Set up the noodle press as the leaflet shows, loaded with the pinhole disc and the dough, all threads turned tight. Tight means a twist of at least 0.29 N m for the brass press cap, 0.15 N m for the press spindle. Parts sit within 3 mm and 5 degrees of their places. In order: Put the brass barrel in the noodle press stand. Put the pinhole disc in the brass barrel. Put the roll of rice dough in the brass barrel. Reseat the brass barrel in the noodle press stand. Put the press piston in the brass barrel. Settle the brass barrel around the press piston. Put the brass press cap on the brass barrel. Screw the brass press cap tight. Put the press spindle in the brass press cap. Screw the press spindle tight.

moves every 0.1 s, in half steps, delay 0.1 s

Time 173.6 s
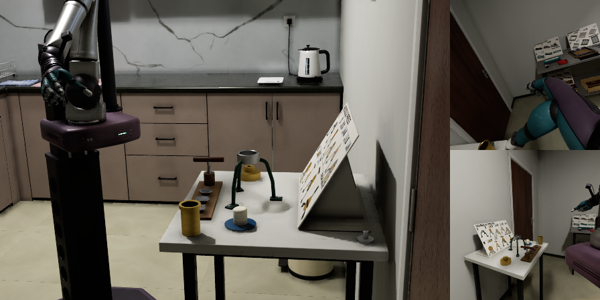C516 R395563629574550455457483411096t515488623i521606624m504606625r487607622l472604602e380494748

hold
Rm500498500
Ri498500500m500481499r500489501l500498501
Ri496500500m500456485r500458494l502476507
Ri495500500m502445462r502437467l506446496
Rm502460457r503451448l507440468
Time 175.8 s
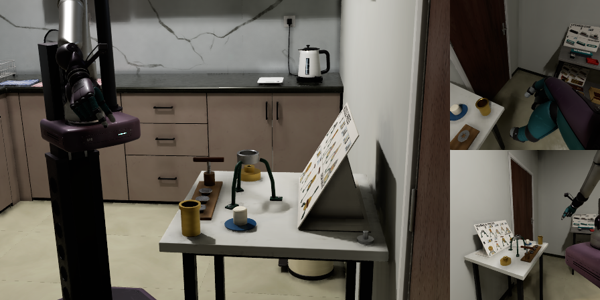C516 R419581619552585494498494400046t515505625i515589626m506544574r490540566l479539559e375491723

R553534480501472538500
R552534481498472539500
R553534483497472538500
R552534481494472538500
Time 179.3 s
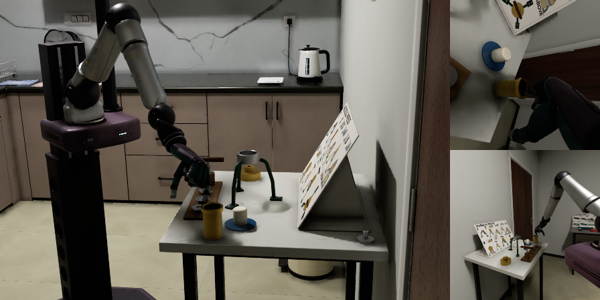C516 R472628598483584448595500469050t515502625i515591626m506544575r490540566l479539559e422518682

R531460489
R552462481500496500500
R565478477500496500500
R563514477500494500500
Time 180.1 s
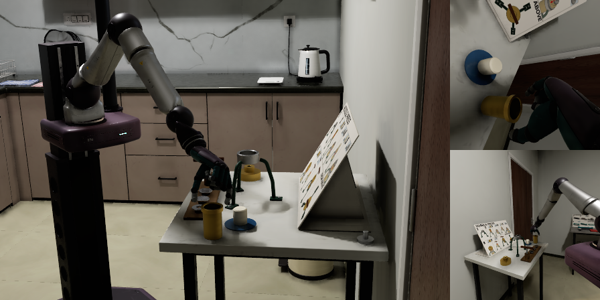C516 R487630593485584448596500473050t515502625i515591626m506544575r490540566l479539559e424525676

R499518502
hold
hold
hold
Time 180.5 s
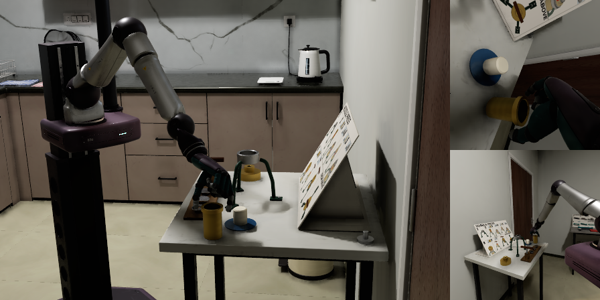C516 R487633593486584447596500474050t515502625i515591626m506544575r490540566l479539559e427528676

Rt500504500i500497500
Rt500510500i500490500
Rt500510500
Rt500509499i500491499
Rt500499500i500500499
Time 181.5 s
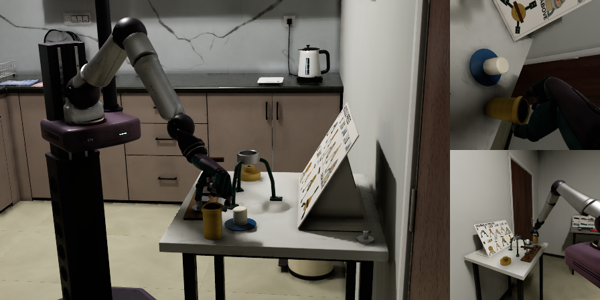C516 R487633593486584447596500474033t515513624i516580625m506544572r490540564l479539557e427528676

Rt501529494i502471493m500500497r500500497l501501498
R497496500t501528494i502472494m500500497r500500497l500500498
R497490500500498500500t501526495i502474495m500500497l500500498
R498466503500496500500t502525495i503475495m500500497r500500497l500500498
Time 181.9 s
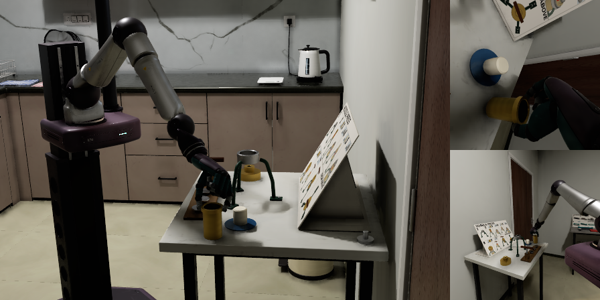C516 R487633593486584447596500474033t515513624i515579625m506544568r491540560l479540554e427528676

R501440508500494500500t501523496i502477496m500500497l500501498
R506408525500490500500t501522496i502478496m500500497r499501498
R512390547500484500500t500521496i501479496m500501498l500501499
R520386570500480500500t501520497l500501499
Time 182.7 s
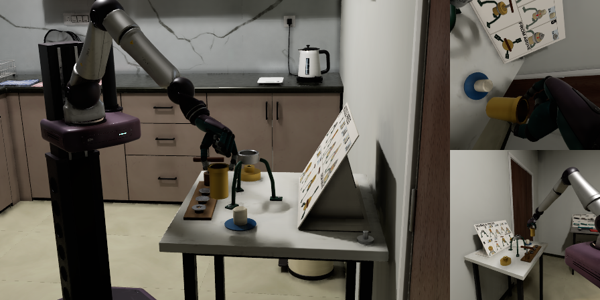C516 R493608608494583445599500490034t516513625i516580625m506545563r490541556l478541551e410512680

R538436619502472501500
R540442623502472501500
R541448624502472501500t500523496i501477496
R543452625501472498500
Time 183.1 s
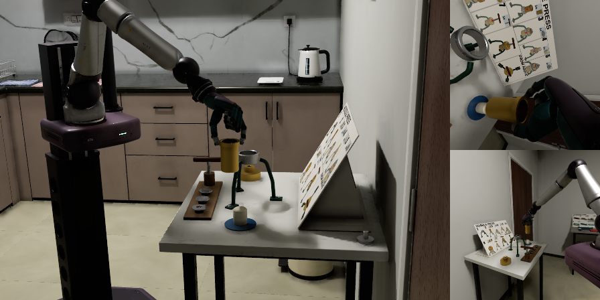C516 R501597627503584445600500506034t516513624i516579625m506545563r490543556l478542551e403506685

R541458624500474500500
R539470620500478500500
R535486612500482500500
R526510585501486498500t500522496i503479496
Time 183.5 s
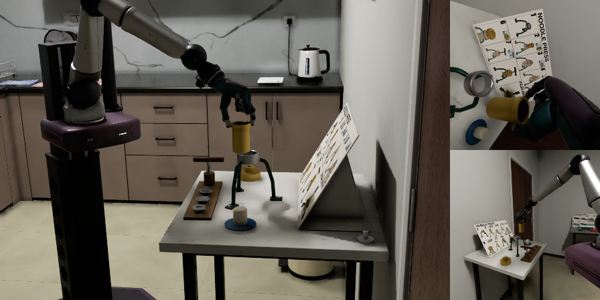C516 R509590648512584446598500522034t516513624i515579625m506545563r490543556l478542551e402503690

R515526554501490498500
R505526526
hold
Rt500523496i501478496
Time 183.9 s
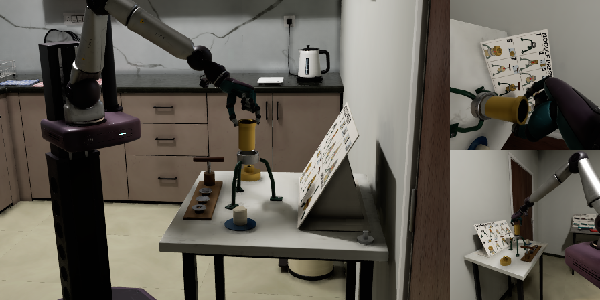C516 R513593660515584448596500528034t516513624i516579626m506545563r490543556l478542551e405503694

hold
hold
R498502499
R498508499
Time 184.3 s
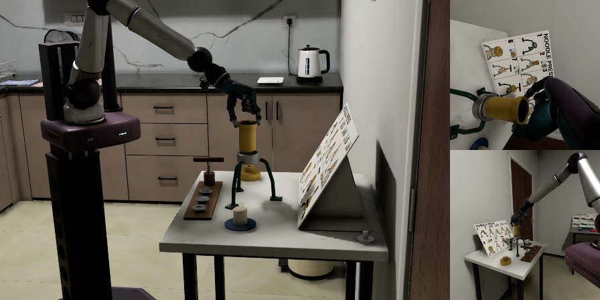C516 R513594660516584448596500528034t516513624i516579625m506545563r490543556l478542551e406503694

R498512499
R497516500
R496530499
R496546499
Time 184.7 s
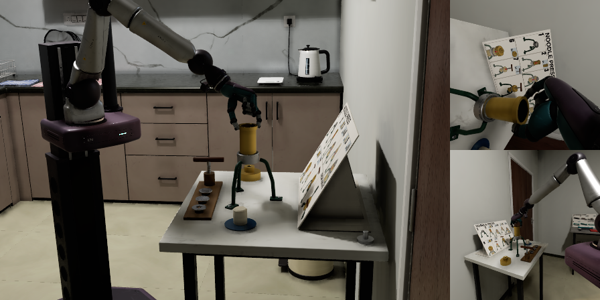C516 R513596660516584448596500528034t516513624i516579625m506545563r490543556l478542551e407503694

R496560502
R496566502
R496562502
R494552501
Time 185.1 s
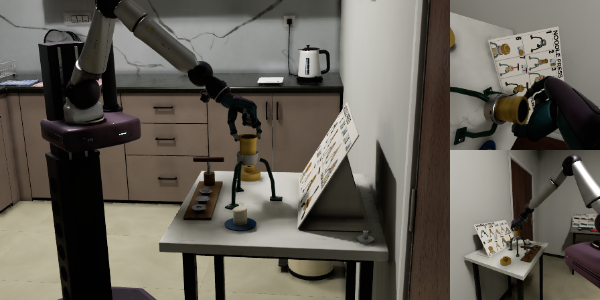C516 R513606660515584448596500528034t516513624i516579625m506545563r490543556l478542551e413505696

R496532499
R497514500
hold
hold
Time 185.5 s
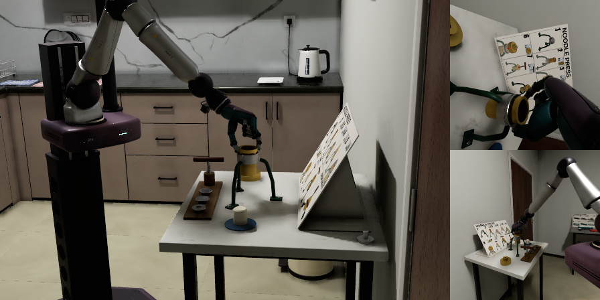C516 R513613660516584448596500528034t516513624i516579625m506545563r490543556l478542551e419508698

hold
R496498502
R496500502t501522496
R496502502
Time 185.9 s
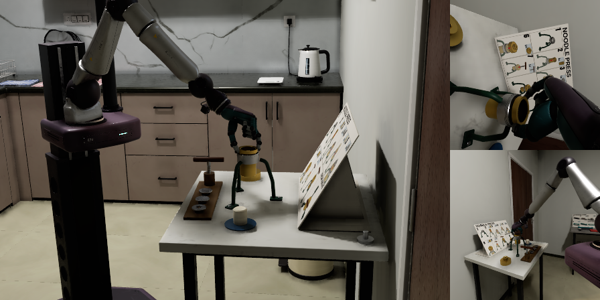C516 R513614660516584448596500528034t516513624i516579625m506545563r490543556l478542551e419508698

hold
hold
hold
R497498500t501517498i501484498
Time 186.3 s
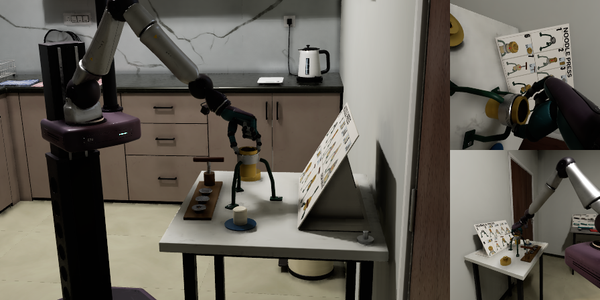C516 R513614660516584448596500528034t516513624i516579625m506545563r490543556l478542551e419508699

Rt500506500i500494500
Rt500499500i500501500
Rt500497500i500503500
Rt500495500i500505500
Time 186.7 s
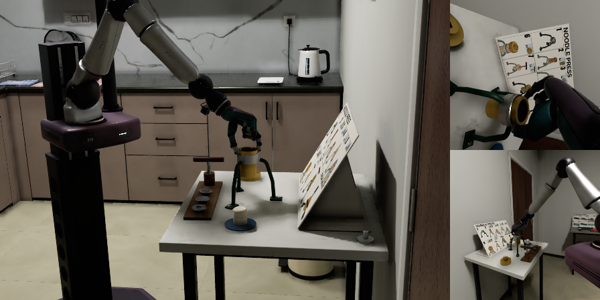C516 R513614660516584448596500528036t516512625i516581626m506545563r490543556l478542551e420508699

Rt500492500i500508500m500499505r500498504l501498502
Rt499495500i499506500m500498507l501497503
Rt499498500i499502500m500498508r500498507l500498505
Rm500500506
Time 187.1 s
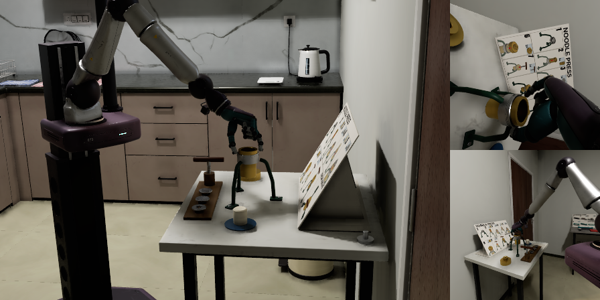C516 R513614660516584448596500528046t516505625i516588626m506544567r490541559l479540553e420508699

Rt500501500m500501504r500500504l500499503
Rr500500502l501500502
Rm500500502r500500502l501500502
Rr500500502
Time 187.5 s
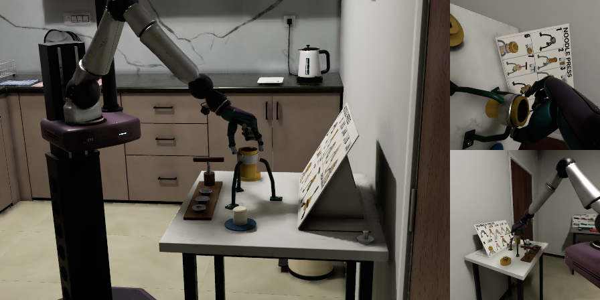C516 R513614660516584448596500528046t515505625i515588626m506544574r490540565l479539558e420508699

Rl500500502
hold
R497486500
R497464500
R484442495
R458430486500504500500
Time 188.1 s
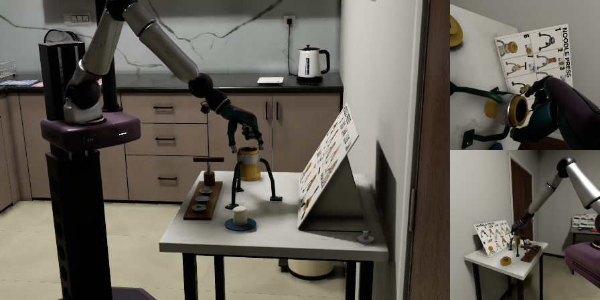C516 R513612660516584448596500528046t515505625i515588626m506544575r490540566l479539560e418507698

R427440474502506501500
R401464465503508500500
R389496461503508500500
R387524460503508500500
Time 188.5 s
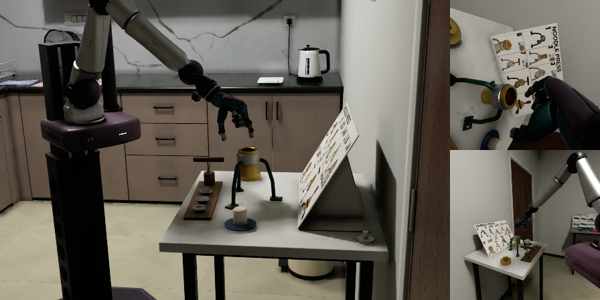C516 R503603656514584448597500526046t515505625i515588626m506544575r490540566l479539560e405502695

R399552464504508501500
R413576469504508501500
R431596475504510501500
R448610483503510500500
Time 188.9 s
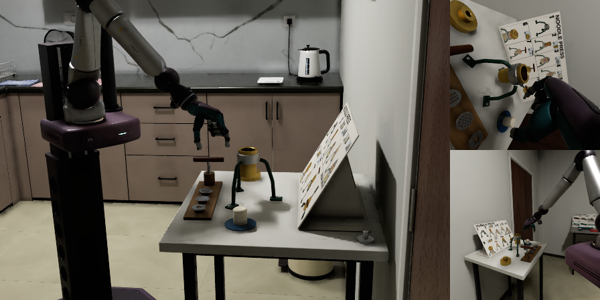C516 R486610650512585449598499521046t515505625i515588626m506544575r490540566l479539560e398501693

R464614488502508501500
R476614492502508501500
R484604495
R488590499500504500500
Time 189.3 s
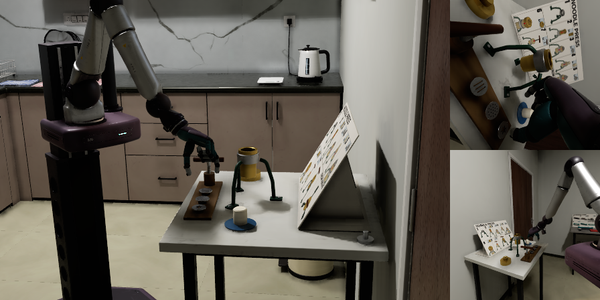C516 R479629648509586450599499516046t515505625i515588626m506544575r490540566l479539560e411507690

R493564500
hold
R497512500
hold
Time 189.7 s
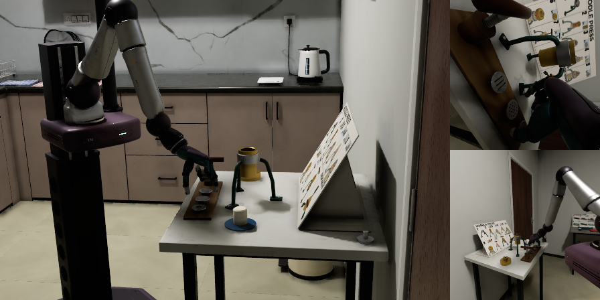C516 R478642647508586450599499514046t515505625i515588626m506544575r490540566l479539560e420514687

hold
hold
R499510502501502498500t500504500i500497500
R499522502
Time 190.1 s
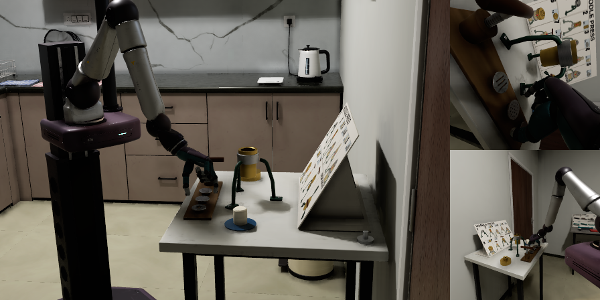C516 R478642647508586450599499514045t515505625i515588626m506544575r490540566l479539560e421514687

R500528500t500504500i500497500
R498526499t500504500i500497500
R497516500i500497500
Rt500503500i500496500
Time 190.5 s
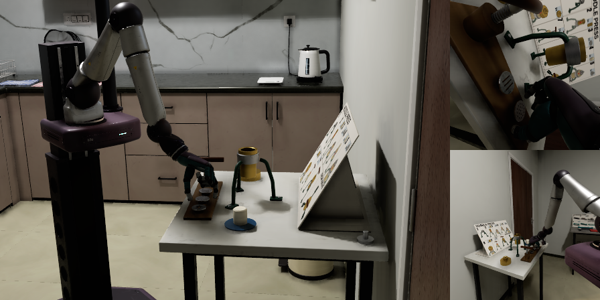C516 R478647647508586450599499513038t515510625i515584626m506544575r490540566l479539560e424518685

Rt500506500i501494500m500500499r500500499l500500499
Rt500501500i500499500m500500499r499500500l500501500
Rt500508499i500492499m500500499r500500499l500500499
Rt500498500i500502500m500500501r500500501l501500500
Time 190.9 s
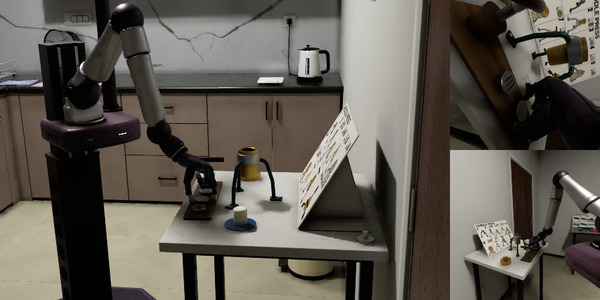C516 R478647648508586450599499513032t515514625i515579626m506544574r490540566l478539559e424518685

Rt500504500i500494500m500500501
Rt500503500
hold
Ri500497500r500500499
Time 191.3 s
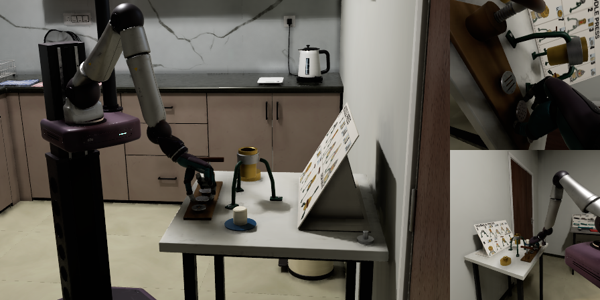C516 R478647648508586450599499513025t515519624i515574626m506543574r490540566l479539559e424518685

Rt500504500i500495499m500500498r500500498l500500498
Rm500500497r500500497
Rt500505499i500494499m500500497r500500497l500500498
Rm500500497r500500497l500501498
Rm500500497
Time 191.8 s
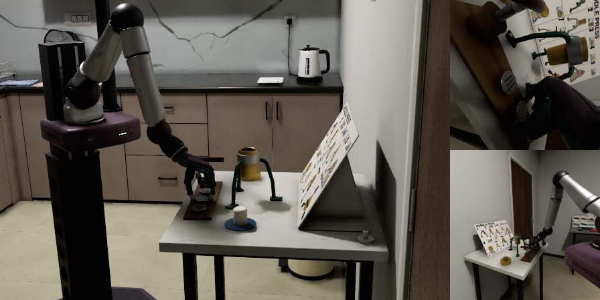C516 R478647648508586450599499513024t515519624i515572625m506544571r490540563l479539557e424518685

R498494499r500501498l500501498
R498482499
R497462500500498500500
R499434502
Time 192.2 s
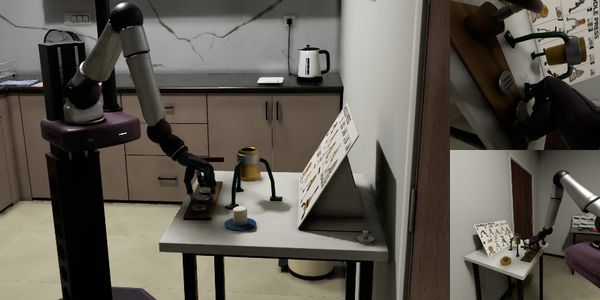C516 R478646647508586450599499513023t515519624i515572625m506544569r490541561l478540555e424518685

R503406502500496500500
R508386506500494500500
R515378506500492500500
R527378511500492500500
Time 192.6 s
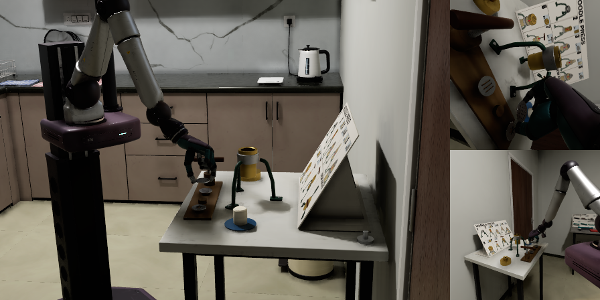C516 R479630648509586451599499516023t515519624i515572625m506543569r490541561l478540555e414509689

R541384516500492500500
R559394522500492500500
R574410528500490500500
R590430533500490500500
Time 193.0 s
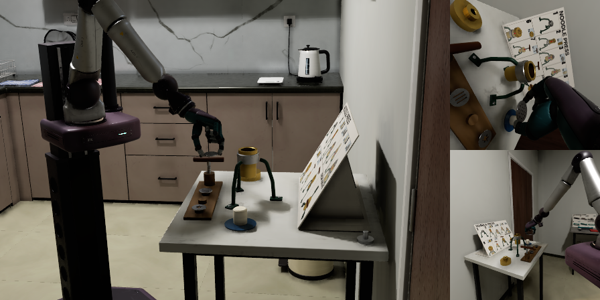C516 R487611651512586451598499521023t515519624i515572625m506543569r490541561l478540555e400502691

R603450540500492500500
R604474541500492497500
R597500541500494497500
R573522530501494498500
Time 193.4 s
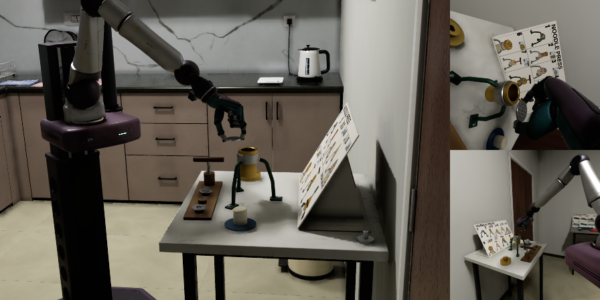C516 R505604657514586452597499526023t515519624i515572625m506543569r490541561l478540555e402503689

R546536519
R520536507
R505522504498498499500
hold
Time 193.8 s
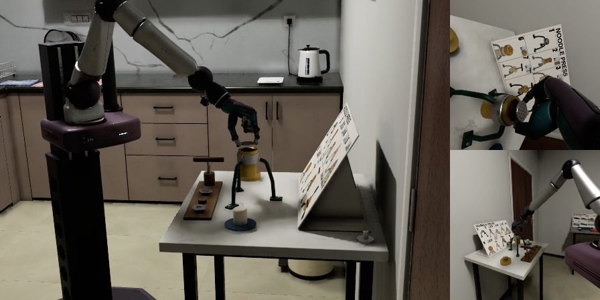C516 R513610660515587453596499528023t515519624i515572625m506543569r490541561l478540555e412507690

hold
hold
R496500499
hold
hold
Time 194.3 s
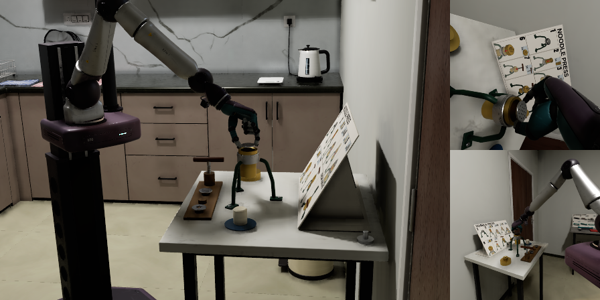C516 R513610660516586452596499528023t515519624i515572625m506543569r490541561l478540555e413508691

R496498502
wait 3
Rt500503500i501497500
Rt500501500i500499500
Rt500499500i500501500
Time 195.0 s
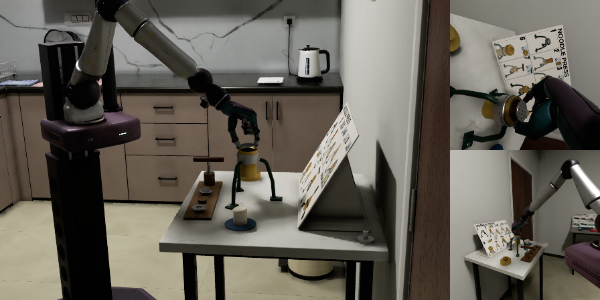C516 R513610660516586452596499528024t515519624i515572626m506543569r490541561l478540555e413508691

Rt500497500i500503500
Rt500495500i500505500
Rt500495500i500507500m500500503r500500502l500500502
Rt500497500m500500504
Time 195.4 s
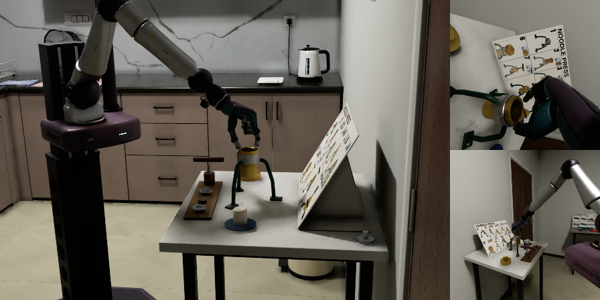C516 R513610660516586452596499528028t515516624i515575626m506543569r490541561l478540555e413508691

Rm500500504
Rr500500502l500500502
Rm500500502
Rm500500501r500500502
hold
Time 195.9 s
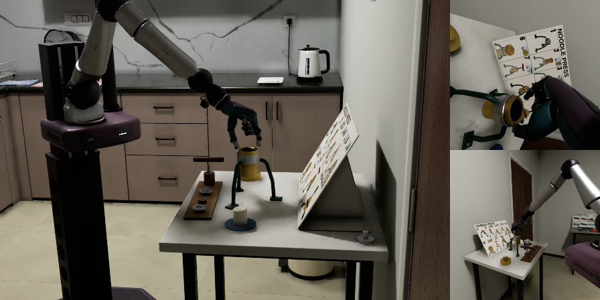C516 R513610660516586452596499528034t515513624i515581626m506543574r490541564l478540558e413508691

Rr500499501l500499501
Rr500499501
Rl501499501
R497486498
R496462495500502500500
R493456470500504500500
R488472430498508499500
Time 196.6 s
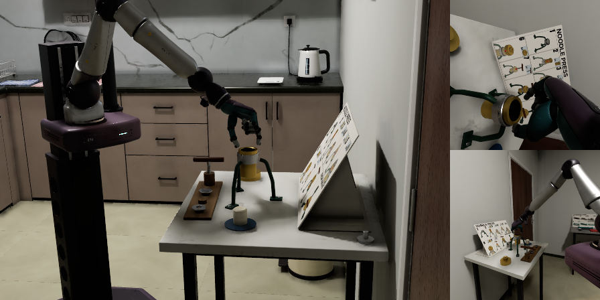C516 R513608660515586452596499528034t515513624i515581626m506543574r490540566l479539559e412507690

R483502394498510499500
R481526376497512500500
R479538371497514500500
R480546374497516500500
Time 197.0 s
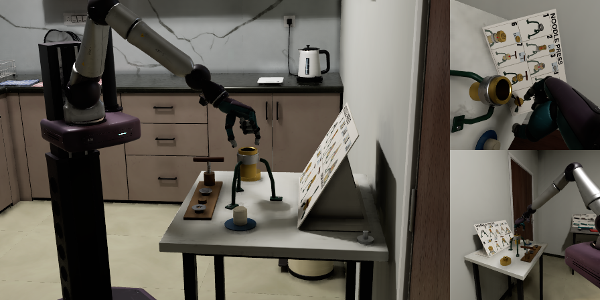C516 R511607645513586450597499523034t515513624i515581626m506543574r490540566l479539559e408510681

R480554377496516499500
R481562383496516499500
R483574394496516499500
R484586408496514499500
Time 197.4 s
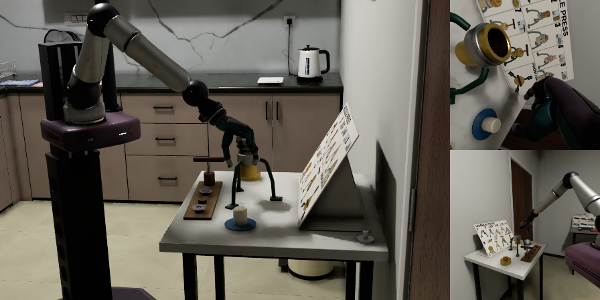C516 R508616624508585448599500514034t515513624i515581626m506543574r490540566l479539559e410519672

R489590432497512500500
R493586460497508500500
R496564479497506500500
R496536495
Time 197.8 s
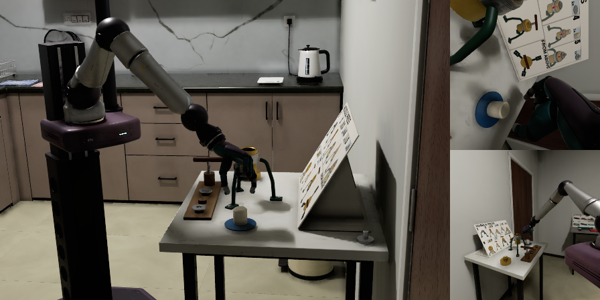C516 R506631610503584447600500507034t515513624i515581626m506543574r490540566l479539559e417529667

hold
hold
R497500500
hold
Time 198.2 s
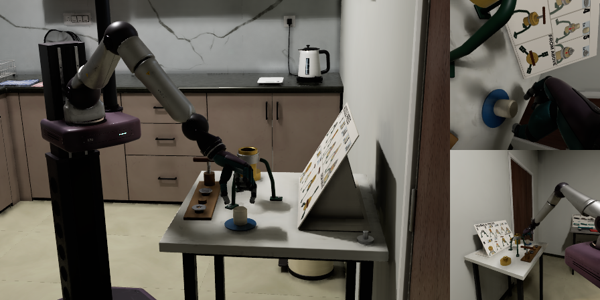C516 R505636609503584446600500505034t515513624i515581626m506543574r490540566l479539559e422530669

R497502500
R499514502
R499528502
R499536502
R498532499
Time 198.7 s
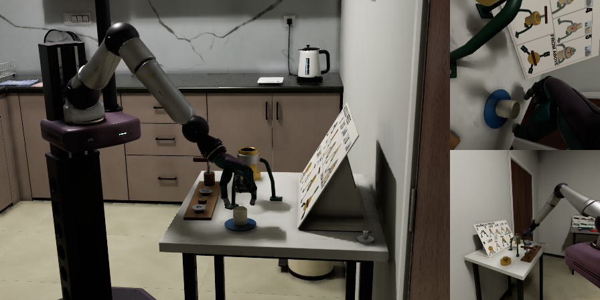C516 R506638609502584446600500505034t515513624i515581626m506543574r490540566l479539559e423532669

R499520502
hold
hold
hold
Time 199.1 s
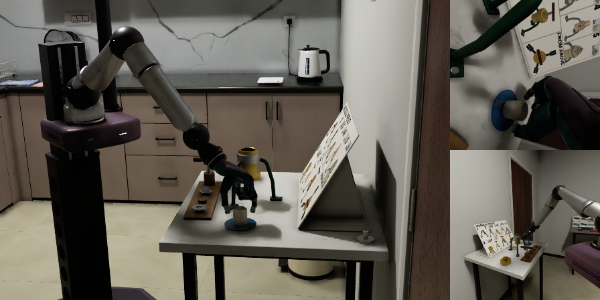C516 R506642609503584446600500505034t515513624i515581626m506543574r490540566l479539559e426534669

Rt500506500i500494500
Rt500502500i500498500
Rt501507499i501494499m500500498r500500499l500500499
Rt500504500i500494500m500500501r499500500l500500501
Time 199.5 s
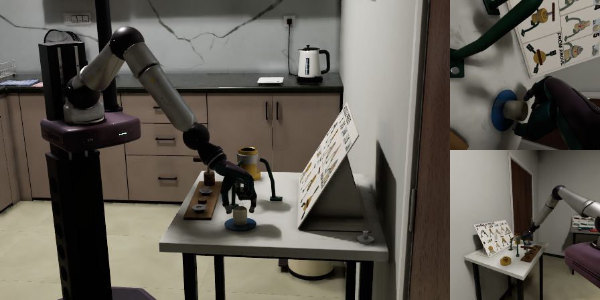C516 R506643609503584446600500505029t515516624i515577626m506543574r490540566l479539559e426534669

Ri500495500m500500501l500500501
Rt500503500i500496500r500500501
Rt500503500
Rt500501500
Rt500504499i500494499m500500498r500500498l500500498
Rt500506499i500493499m500500497r500500497l501500497
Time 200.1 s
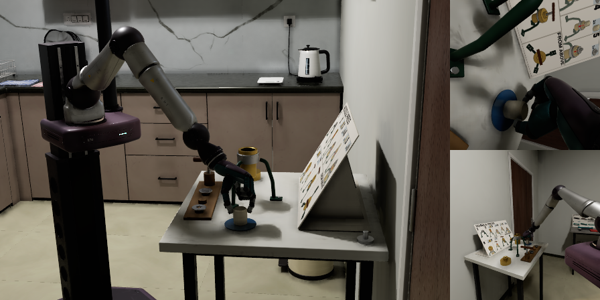C516 R506642609502584446600500505021t515521624i515571625m506543574r490540566l479539560e426534669

Rt500506499i500492499m500500497r500500497
Rt500507499i501493499m500500497r500500497l501500497
Rm500500497r500500497
R497496500t500508499m500500497r500500497l500500498
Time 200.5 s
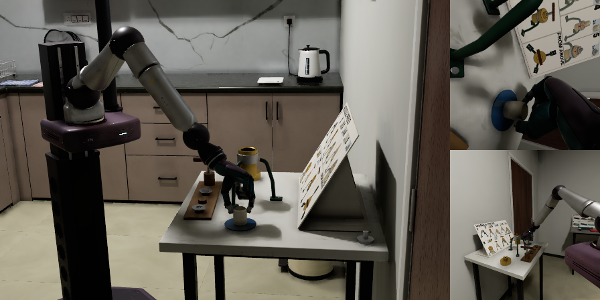C516 R506642609503584446600500505019t515522624i515569625m506543570r490540562l479539556e426534669

R497490500i501493499m500500497r500500497l500500498
R497468500
R498442503501498498500t500505499m500501497r500501498l500501498
R498408509500494497500t500504500i500495499m500501498l500501499
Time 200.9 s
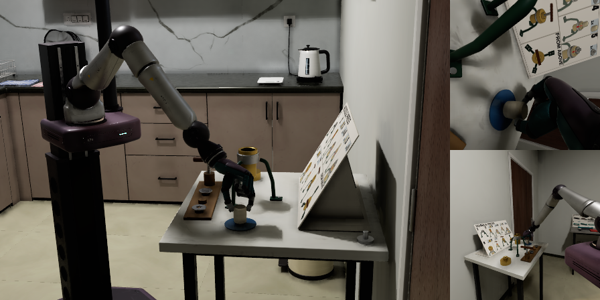C516 R506640609502584446600500505018t515523624i516569626m506543567r490540559l479539554e425533669

R498384516501492498500t500502500i500497499m500501500r499502500l500501500
R500370530500488500500i500498500m500500502r499501502l500500501
R502370544500488500500t500501500i500499500m500499503l500500502
R505382566500486500500i500499500m500499504r500500503l501500503e434450510
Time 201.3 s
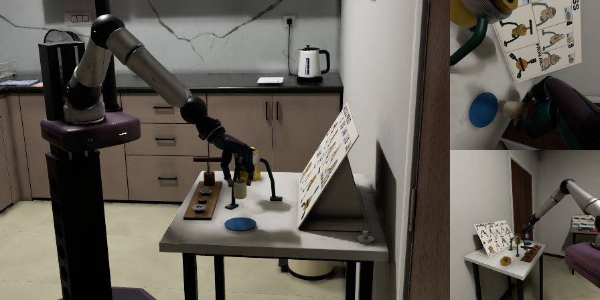C516 R506621613506584446599500510019t515522624i515569626m506544567r490541560l478540554e413525667

R508396586500486500500r500499503e452450527
R510418606500486500500t501501500i500499500m500500503l501499502e471450541
R512436620500486500500r500499502
R515456629502486501500m500500502l500499501
